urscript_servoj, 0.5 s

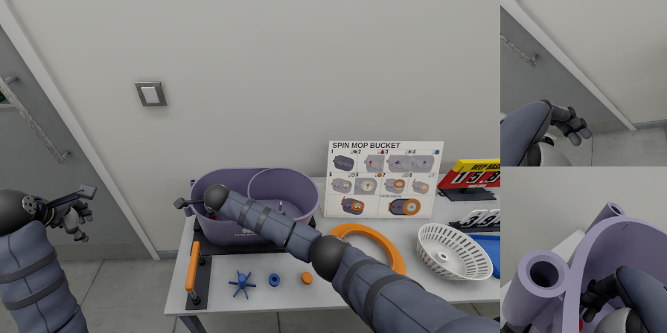R joints 48 0 -62 69 15 -68 54, 608 83 61, -1 7 -100, 99 12 0, 18, tips 14 30 125, 24 63 126, 6 64 125, -10 43 56, -22 41 51. L joints 21 12 19 126 3 -113 5, 470 377 222, 0 -1 -100, -92 -39 0, 47, tips 15 -16 124, 24 -78 125, 6 -78 125, -10 -40 66, -21 -38 59. Torso joints 739. Base. Camera 135 -9 674, 76 -8 -65, -11 -99 0
servoj([0.8370, 0.0028, -1.0752, 1.2111, 0.2544, -1.1931, 0.9422]) # right
rq_move(206) # right
set_thumb([0.014, 0.030, 0.125]) # right
set_index([0.024, 0.063, 0.126]) # right
set_middle([0.006, 0.064, 0.125]) # right
set_ring([-0.010, 0.043, 0.056]) # right
set_little([-0.022, 0.041, 0.051]) # right
servoj([0.3608, 0.2170, 0.3368, 2.2026, 0.0601, -1.9714, 0.0793]) # left
rq_move(130) # left
set_thumb([0.015, -0.016, 0.124]) # left
set_index([0.024, -0.078, 0.125]) # left
set_middle([0.006, -0.078, 0.125]) # left
set_ring([-0.010, -0.040, 0.066]) # left
set_little([-0.021, -0.038, 0.059]) # left
set_torso([0.739])
set_base([0.000, 0.000, 0.0000])

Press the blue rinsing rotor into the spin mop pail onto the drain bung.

servoj([0.9653, 0.0039, -0.9852, 1.3828, 0.3500, -1.4557, 0.8983]) # right
rq_move(178) # right
set_thumb([0.015, 0.025, 0.124]) # right
set_index([0.024, 0.069, 0.125]) # right
set_middle([0.006, 0.069, 0.125]) # right
set_ring([-0.010, 0.039, 0.064]) # right
set_little([-0.021, 0.039, 0.058]) # right
servoj([0.3610, 0.2192, 0.3405, 2.2029, 0.0631, -1.9726, 0.0772]) # left
rq_move(129) # left
set_index([0.024, -0.079, 0.125]) # left
set_little([-0.021, -0.039, 0.059]) # left
set_base([0.000, 0.000, 0.0002])
